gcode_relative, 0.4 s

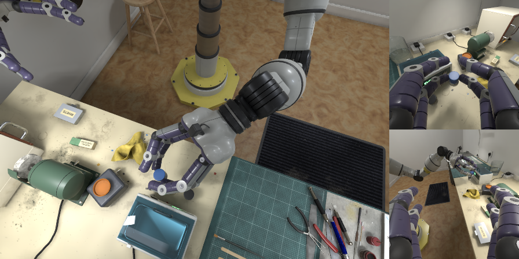R 715 -323 276, 18 93 -33, 97 -22 -8, 202, tips 29 -117 235, 29 116 235, -29 116 235, -29 -116 235. L 973 96 159, 67 -61 -43, -67 -74 0, 26, tips 29 26 235, 29 -25 235, -29 -27 235, -29 27 235. Camera 1024 222 682, -36 -12 -92, -29 96 -1

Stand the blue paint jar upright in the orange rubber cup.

T1 G91 G1 X0.0 Y-0.2 Z0.0
T2 G91 G1 X31.2 Y-89.7 Z7.8 A0.0 B0.0 C2.1 S25.6
